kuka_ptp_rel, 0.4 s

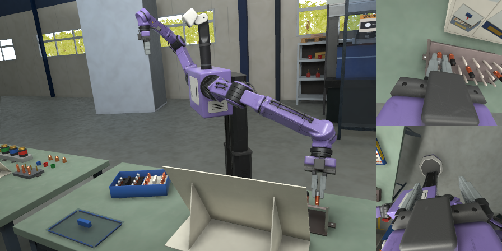R joints 170 41 55 88 34 -159 112, 353 -234 1441, 0 0 -100, 0 -100 0, 94. L joints 146 83 -113 58 121 -80 -76, -75 851 959, 32 38 -87, 77 -64 0, 13. Torso joints 834. Base. Camera 481 1618 1478, -17 -95 -27, -98 20 -8

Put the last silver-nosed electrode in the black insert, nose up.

R: PTP_REL {A1 -0.19, A2 -0.04, A3 0.05, A4 -0.12, A5 -0.10, A6 0.01, A7 -0.07}
L: PTP_REL {A1 -1.62, A2 -9.34, A3 -1.44, A4 12.87, A5 1.06, A6 -6.21, A7 -2.28}
L: GRIP(0.0)
